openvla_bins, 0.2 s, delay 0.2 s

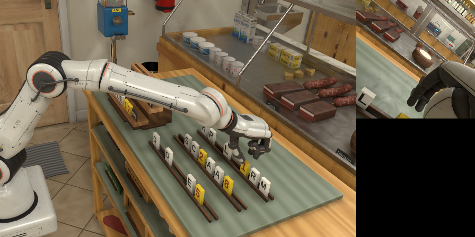R 220 114 1181, 14 80 59, 87 -38 31, 24, tips 21 44 176, 33 89 178, 9 89 178, -14 57 94, -31 55 84. Base. Camera 784, 6 -86 -51

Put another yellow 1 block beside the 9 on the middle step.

128 128 128 128 128 128 45 128 128 128 128 128 128 128 128 128 128 128 128 128 128 128 128 128 128
